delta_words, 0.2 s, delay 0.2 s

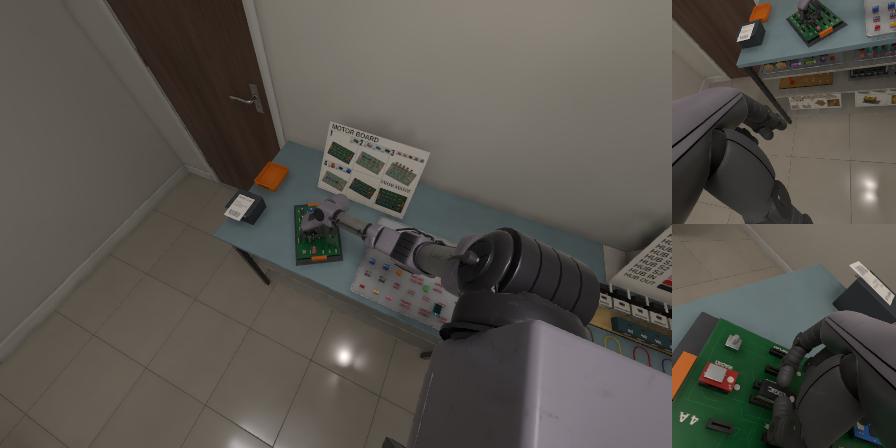R -94 899 456, 3 100 -6, -100 4 8, 2, tips 15 33 109, 22 56 110, 5 45 63, -12 43 56, -28 40 51. L -290 566 -237, 18 97 -17, 14 -20 -97, 96, tips 15 12 123, 26 -105 124, 5 -106 125, -16 -106 122, -40 -102 103. Base. Head -64 60. Camera 936, 0 87 50, 100 0 0

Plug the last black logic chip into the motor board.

R down 11 near 1 tipaway 7 tipleft 1 close 2t504521488i499481486m500500500r500500500l500500500 L right 0t500500500m500500500 B500500500
